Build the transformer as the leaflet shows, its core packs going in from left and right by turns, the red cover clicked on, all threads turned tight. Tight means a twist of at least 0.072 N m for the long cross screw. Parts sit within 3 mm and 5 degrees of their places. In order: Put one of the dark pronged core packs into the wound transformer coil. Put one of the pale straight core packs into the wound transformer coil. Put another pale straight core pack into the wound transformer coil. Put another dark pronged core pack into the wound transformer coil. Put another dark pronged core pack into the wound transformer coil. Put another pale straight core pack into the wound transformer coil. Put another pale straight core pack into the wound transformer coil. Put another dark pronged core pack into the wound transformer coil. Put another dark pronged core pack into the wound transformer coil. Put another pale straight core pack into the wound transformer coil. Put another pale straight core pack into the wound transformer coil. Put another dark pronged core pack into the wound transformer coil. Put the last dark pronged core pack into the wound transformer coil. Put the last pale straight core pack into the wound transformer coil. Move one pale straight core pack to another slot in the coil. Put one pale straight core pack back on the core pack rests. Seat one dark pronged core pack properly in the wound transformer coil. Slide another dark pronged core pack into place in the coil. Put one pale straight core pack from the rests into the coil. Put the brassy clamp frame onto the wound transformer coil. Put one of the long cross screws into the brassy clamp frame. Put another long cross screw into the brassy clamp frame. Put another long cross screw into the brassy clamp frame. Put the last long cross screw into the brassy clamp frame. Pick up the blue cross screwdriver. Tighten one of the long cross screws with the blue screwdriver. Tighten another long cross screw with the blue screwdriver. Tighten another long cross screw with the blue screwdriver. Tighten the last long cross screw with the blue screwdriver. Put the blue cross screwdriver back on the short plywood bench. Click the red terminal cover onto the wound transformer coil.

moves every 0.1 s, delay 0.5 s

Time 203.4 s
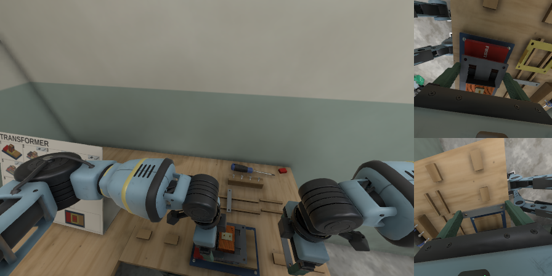C537 R555617284500600500482500402095e628542272 L506625291514599497519500598096e422564298 E500538

R472495505 L482498503
R461494507 L480498504500499501500
R454493508e456494535 L474497504500499503500
R452492508e453493532 L465495505500499504500
R450492509e452495528 L459493505501499505500
R451493508e452498523 L456493506501499505500
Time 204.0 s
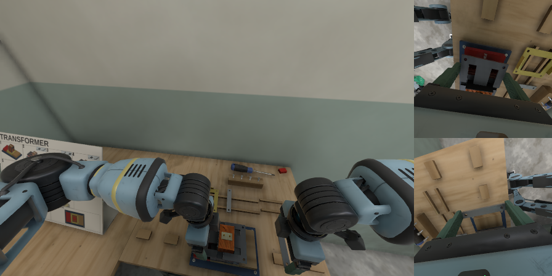C537 R552616284500600500482500402095e625541276 L501625292514599498519500598096e416563297 E500538

R452492508e453498519 L456493507501499505500
R454494508e456499515 L458494506501499505500
R462500507e463502511 L465495504500499504500
R474510505 L476495503500499503500
R485519502 L487498502
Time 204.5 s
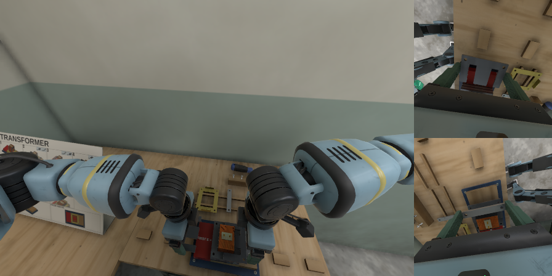C537 R527613289501600500482500402095e602539293 L485623295508600498518500598096e403559293 E500538

R494521501
R499522500
R500518500 L500500500
R500512500
hold
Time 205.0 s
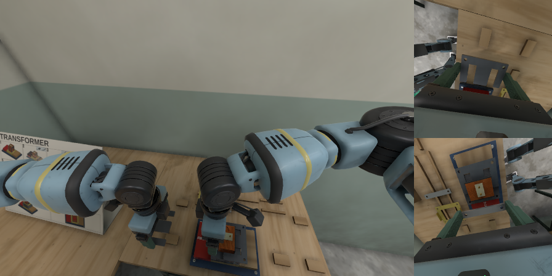C537 R506612292501600500482500402095e580540300 L465620297501600500516500599096e389554285 E500538

hold
hold
hold
hold
R504502499
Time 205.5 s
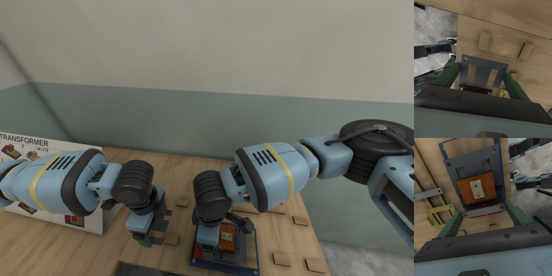C537 R504622293500600500482500402095e577546301 L464620298500600500516500599096e388554284 E500538

R508505497
R509506497
R507504498
R505503499 L500499500
R504502499
hold
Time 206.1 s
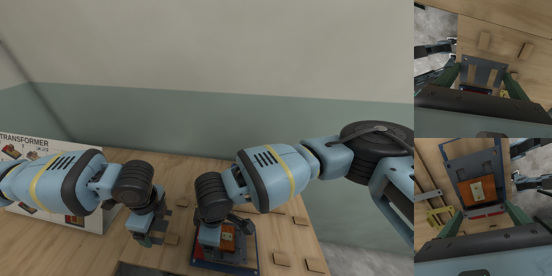C537 R505623292500600500482500402095e578546301 L464620298500600500516500599096e388554285 E500538

R501501500
hold
hold
R500501500500500500511
hold
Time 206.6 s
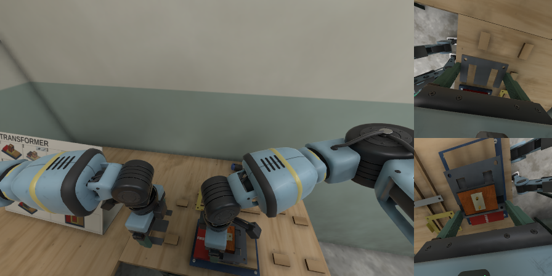C537 R508625292500600500482500402095e581547300 L464620298500600500516500599096e388554285 E500538

R500501500
hold
R502498500
R506494499
R513493498e513491497
R521496496
R525499495
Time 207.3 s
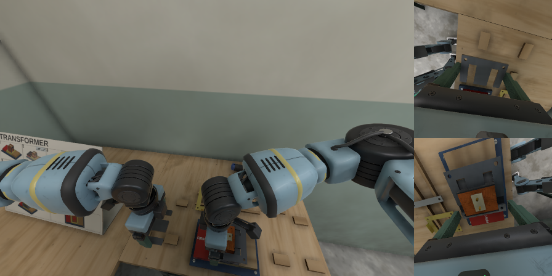C537 R508625292500600500482500402106e581548300 L464620298500600500516500599096e388554285 E500538

R525500495
R519502497
R512505498
R505506499
hold
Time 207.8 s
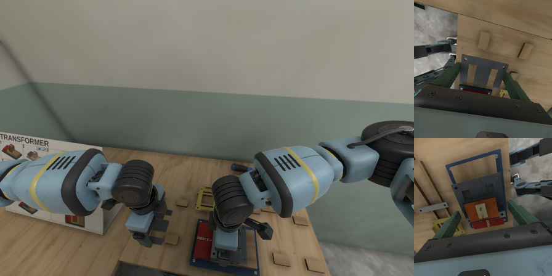C537 R515623290500600500482500402106e587545299 L464620298500600500516500599096e388554285 E500538

hold
hold
hold
hold
R500499500
